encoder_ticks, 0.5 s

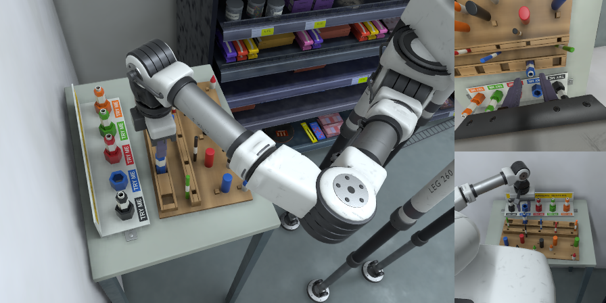R joints -44 96 83 103 83 96 114, 732 -67 124, 0 0 -100, -10 99 0, 36. Torso joints 636. Base. Camera 787 392 776, -25 -52 -82, -95 28 11
1547,3143,2993,3221,2987,3135,3350,36,636,0,0,2048

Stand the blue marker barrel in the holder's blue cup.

1542,3135,3003,3231,2995,3128,3344,36,636,0,0,2048
